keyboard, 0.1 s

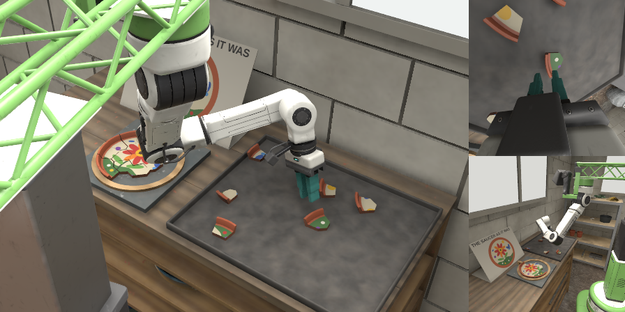R 195 1038 1121, 18 95 -24, 57 -30 -76, 22. Base. Camera 1970, 0 63 77, 100 -1 0

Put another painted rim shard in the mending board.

> d2 f7 s2
